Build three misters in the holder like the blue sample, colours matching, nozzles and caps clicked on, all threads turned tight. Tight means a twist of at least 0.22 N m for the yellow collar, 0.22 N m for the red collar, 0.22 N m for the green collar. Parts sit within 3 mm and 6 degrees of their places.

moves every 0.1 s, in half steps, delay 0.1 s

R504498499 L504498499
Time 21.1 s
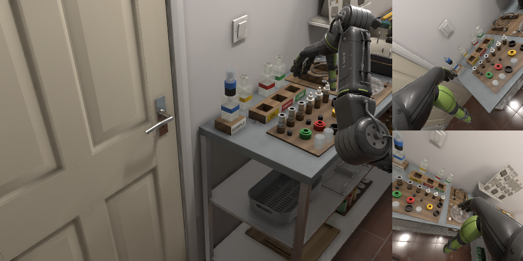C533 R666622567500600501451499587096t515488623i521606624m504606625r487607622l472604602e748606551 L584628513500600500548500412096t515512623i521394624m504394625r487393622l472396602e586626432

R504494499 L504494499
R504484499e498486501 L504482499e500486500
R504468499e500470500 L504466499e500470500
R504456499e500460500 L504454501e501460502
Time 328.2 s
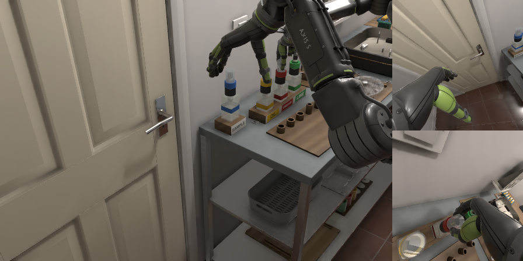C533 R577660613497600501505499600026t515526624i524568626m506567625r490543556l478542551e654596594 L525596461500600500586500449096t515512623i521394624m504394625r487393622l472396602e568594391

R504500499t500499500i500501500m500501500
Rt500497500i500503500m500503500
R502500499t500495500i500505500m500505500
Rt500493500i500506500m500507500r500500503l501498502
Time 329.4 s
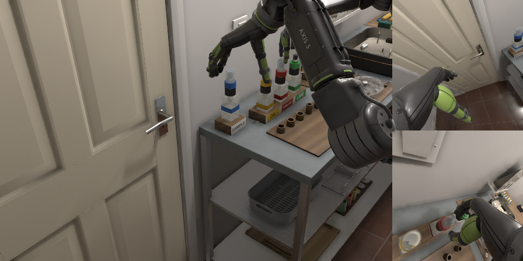C533 R580650611497600502506499600046t515517624i524577626m506577625r490541564l478540558e656592593 L525596461500600500586500449096t515512623i521394624m504394625r487393622l472396602e568594391

R566516440499510498500r500499501
R569542441499510498500l500500501
R566554444497510499500r500500501
R564560445497510497500
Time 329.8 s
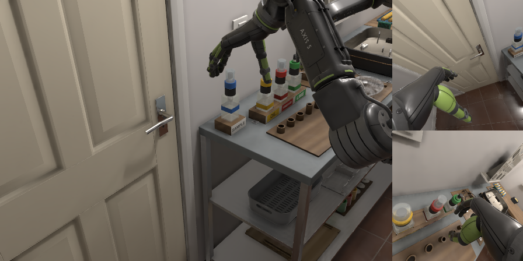C533 R594655598497600502513499599046t515516624i524577626m506577625r490540565l479539559e664591595 L525596461500600500586500449096t515512623i521394624m504394625r487393622l472396602e568594391

R565562442499510496500e502512506
R565562442499510498500e497512505
R563558443499510498500e494516506
R566558444499510496500e490522508
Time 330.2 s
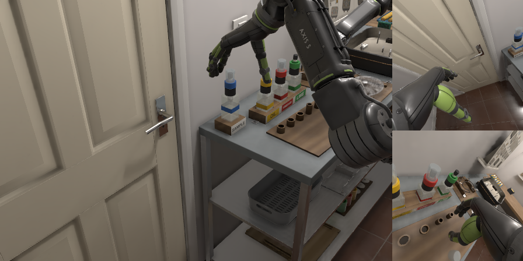C533 R608668586498600501520499598046t515516624i524577626m506577625r490541566l478540559e665594597 L525596461500600500586500449096t515512623i521394624m504394625r487393622l472396602e568594391

R564558445497508497500e482526502
R562558445497508499500e477526501
R560554448499510498500
R549542458499508498500
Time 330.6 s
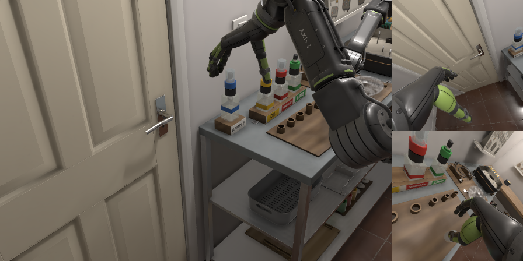C533 R621682574499600501527500596046t515516624i524577626m506577625r490541566l478540559e662599598 L525596461500600500586500449096t515512623i521394624m504394625r487393622l472396602e568594391

R533528472
R516514486
R507504496500502500500
hold
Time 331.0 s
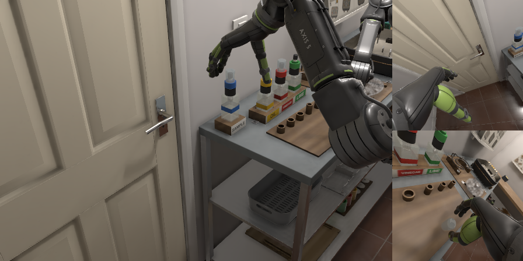C533 R627687569500600500530500596046t515516624i524577626m506577625r490541566l478540559e657603598 L525596461500600500586500449096t515512623i521394624m504394625r487393622l472396602e568594391

hold
hold
hold
R503512501t500501500i500498500
R503528501t500506499i500496499m500497499r500500499l501500500
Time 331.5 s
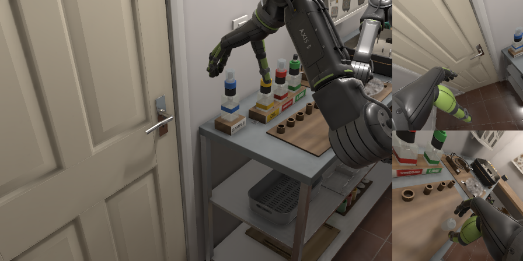C533 R627687569500600501530500595046t515516624i524577626m506577625r490541566l478540559e657603598 L525596461500600500586500449096t515512623i521394624m504394625r487393622l472396602e568594391

R503534501t500501500i500499500m500499500r500499500
R503532501t500506499i500497499m500497499r500500499
R504530501t500498500i500501500m500500501r500500501
R504526499i500499500
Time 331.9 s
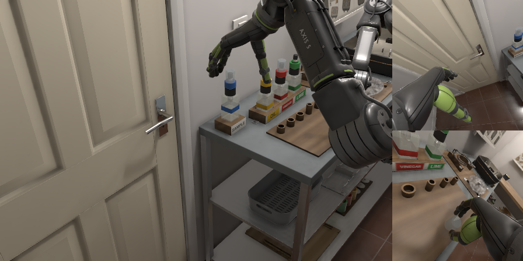C533 R627695569500600500530500595039t515521624i524574625m506575625r490540565l479540559e655608598 L525596461500600500586500449096t515512623i521394624m504394625r487393622l472396602e568594391

R502514499t500504500i500498500m500498500r500500499
R502504499t500499501i500501500m500499500r499500500
Rt501508500i500496500m500495499r500500499l500500499
Rt500503500i500496500m500496500r500500501l500499500
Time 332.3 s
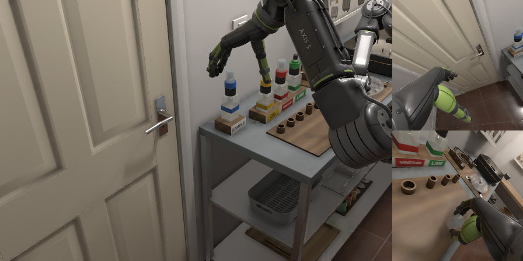C533 R627698569500600500530500595038t515521624i524573625m506574625r490540566l479540559e653611598 L525596461500600500586500449096t515512623i521394624m504394625r487393622l472396602e568594391

Rt500504500m500495500
Rt499503500i500496500m500496500l500500501
Rt500498500i500501500m500496500
Rt500501500i499500500m500499500
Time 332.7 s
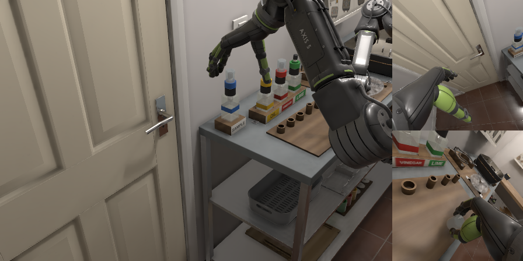C533 R627698569500600500530500595030t515524624i524569625m506569625r490540566l479539560e653611598 L525596461500600500586500449096t515512623i521394624m504394625r487393622l472396602e568594391

Rt501511498i499495499m500496499r500500498l500500499
Rt502523494i499490498m500492497r500500497l501500497
Rt501517495i500492498m500493497
R501496502t501516495i499491498m500492497r500500497l501501497
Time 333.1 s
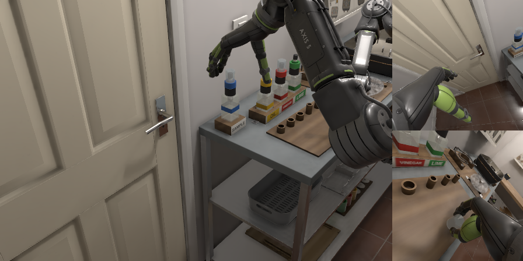C533 R627698569500600500530500595027t515527624i524569625m506568625r490540564l479539558e653611598 L525596461500600500586500449096t515512623i521394624m504394625r487393622l472396602e568594391

R498478511500498500500t501517495i499490498m499491497r500500497l501500497
R492458526500496500500t501518495
R482448546501494502500r500500497l500500498e547458509
R472442567503492503500t502519494i498490497l500500498e558458510
